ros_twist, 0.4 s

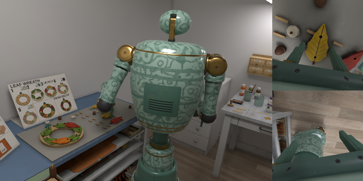R 362 -196 789, 0 0 -100, 0 -100 0, 110. L 205 427 832, 0 0 -100, -20 -98 0, 65. Base. Camera -1131 -106 1530, 92 22 -33, 25 -97 6

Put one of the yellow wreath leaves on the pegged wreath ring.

right_twist: {linear: {x: 0.000, y: 0.000, z: 0.000}, angular: {x: 0.00, y: 0.00, z: 0.00}}
right_gripper: {position: 0.110}
left_twist: {linear: {x: -0.001, y: -0.001, z: -0.006}, angular: {x: 0.00, y: 0.00, z: 0.00}}
left_gripper: {position: 0.065}
cmd_vel: {linear: {x: 0.000, y: 0.000}, angular: {z: 0.000}}
